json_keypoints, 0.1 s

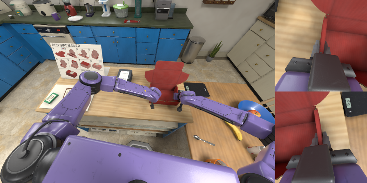R 551 -225 29, 59 1 -81, 8 -100 5, 15. L 536 -15 28, 58 7 -81, 5 -100 -5, 14. Base. Head 10 56. Camera 114 13 655, 56 10 -83, 17 -98 0
{"right": {"points": [480.0, -226.2, 126.0, 549.5, -208.1, 28.3, 552.3, -242.5, 30.1]}, "left": {"points": [466.2, -22.5, 125.6, 536.6, -31.7, 27.3, 535.0, 2.6, 28.9]}, "base": [0.0, 0.0, 0.000], "head": [0.175, 0.976]}

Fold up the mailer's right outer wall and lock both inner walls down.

{"right": {"points": [481.3, -223.6, 113.3, 551.8, -209.9, 16.0, 554.0, -239.7, 18.1]}, "left": {"points": [466.3, -23.6, 112.0, 537.4, -28.7, 14.4, 536.1, 1.1, 16.4]}}
